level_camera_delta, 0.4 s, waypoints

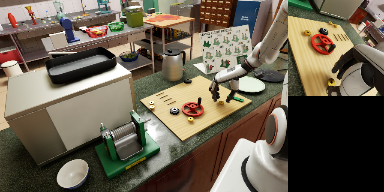R 371 571 766, 0 100 1, -92 -1 40, 35, tips 21 36 178, 30 99 180, 6 88 175, -17 91 172, -39 95 155. Base. Camera 626, -5 56 83, 100 9 0

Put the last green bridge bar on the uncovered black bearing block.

R500500500500500500561t501448497i492550496m503473435r503464427l509459436 B500500500
